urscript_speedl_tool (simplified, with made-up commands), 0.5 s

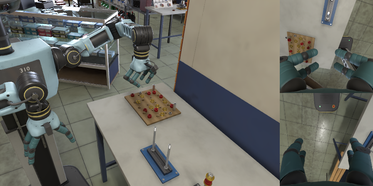R -268 510 430, 0 100 0, 75 0 66, 112, tips 19 -66 131, 19 66 131, -19 66 131, -19 -66 131. L 16 464 738, 0 100 0, -75 0 -66, 34, tips 19 25 110, 19 -25 110, -19 -25 110, -19 25 110. Base. Camera 802, 2 57 82, 100 -3 0

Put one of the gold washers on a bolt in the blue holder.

right: speedl(in_tool([0.000, 0.000, 0.000, 0.00, 0.00, 0.00]), a=5)
right: rq_move(0)
right: set_thumb([0.000, 0.000, 0.000])
right: set_index([0.000, 0.000, 0.000])
right: set_middle([0.000, 0.000, 0.000])
right: set_ring([0.000, 0.000, 0.000])
left: speedl(in_tool([-0.001, 0.000, 0.000, 0.00, 0.00, 0.00]), a=5)
left: rq_move(177)
left: set_thumb([0.000, 0.000, 0.000])
left: set_index([0.000, 0.000, 0.000])
left: set_middle([0.000, 0.000, 0.000])
left: set_ring([0.000, 0.000, 0.000])
set_base([0.058, -0.014, 0.016])
